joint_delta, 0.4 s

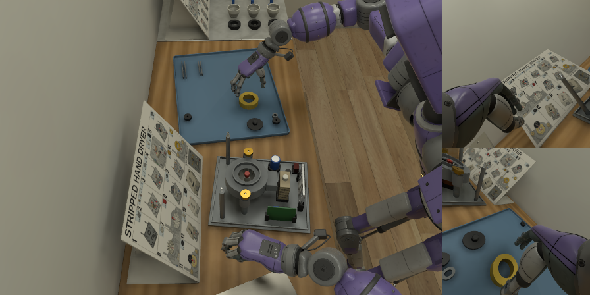R joints 138 91 -123 97 101 -40 -20, 470 -452 76, 0 1 -100, 94 34 0, 86, tips 15 -4 125, 24 98 126, 7 97 125, -10 40 66. L joints 57 70 -37 128 22 -36 52, 546 204 172, 54 -20 -82, -77 28 -58, 12, tips 15 -33 124, 23 -60 125, 6 -60 125, -10 -40 66. Torso joints 392. Base. Camera 570 589 1027, 0 -63 -78, -100 1 -1

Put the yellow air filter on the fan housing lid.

R495500497502495511501500t500500500m500500500r500500499 Lt500500500i500500500m500500500r500500500 B500500500
